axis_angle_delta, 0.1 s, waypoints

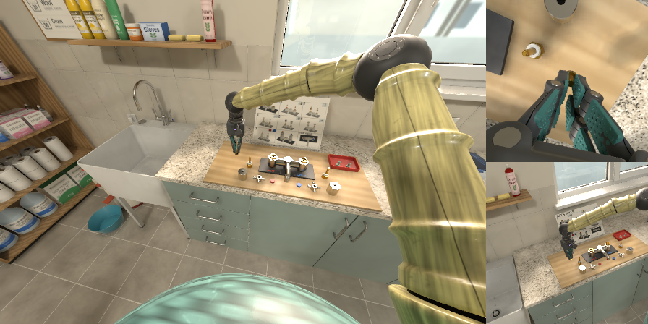R 790 151 117, 0 0 -100, -6 100 0, 9. Base. Camera 133 13 612, 74 12 -66, 16 -99 0

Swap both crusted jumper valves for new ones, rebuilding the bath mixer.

position: 0.6 -10.0 2.0; rotation: -0.06 0.04 1.00 5.2; gripper: 0.0
base: 0.0 0.0 0.0
